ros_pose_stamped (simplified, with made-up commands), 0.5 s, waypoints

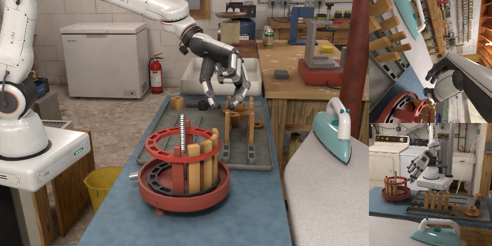R 686 110 205, 20 -58 -79, 96 28 3, 24, tips 22 44 177, 33 89 178, 9 89 178, -14 57 94, -30 55 85. Base. Camera 941 -816 538, -34 86 -38, 93 36 -2
pose: {position: {x: 0.6865, y: 0.1100, z: 0.2050}, orientation: {x: 0.572, y: 0.754, z: -0.180, w: 0.267}}
gripper: {position: 0.0237}
thumb: {thumb_x: 0.0216, thumb_y: 0.0437, thumb_z: 0.1768}
index: {index_x: 0.0334, index_y: 0.0887, index_z: 0.1782}
middle: {middle_x: 0.0092, middle_y: 0.0889, middle_z: 0.1777}
ring: {ring_x: -0.0137, ring_y: 0.0567, ring_z: 0.0938}
little: {little_x: -0.0301, little_y: 0.0553, little_z: 0.0847}
base: {forward: 0.0000, left: 0.0000, turn_left: 0.000}

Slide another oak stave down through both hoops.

pose: {position: {x: 0.6705, y: 0.2346, z: 0.1790}, orientation: {x: 0.600, y: 0.733, z: -0.202, w: 0.250}}
gripper: {position: 0.0236}
thumb: {thumb_x: 0.0217, thumb_y: 0.0437, thumb_z: 0.1767}
index: {index_x: 0.0333, index_y: 0.0887, index_z: 0.1782}
middle: {middle_x: 0.0092, middle_y: 0.0888, middle_z: 0.1777}
ring: {ring_x: -0.0137, ring_y: 0.0568, ring_z: 0.0938}
little: {little_x: -0.0299, little_y: 0.0554, little_z: 0.0844}
base: {forward: 0.0001, left: 0.0001, turn_left: 0.000}
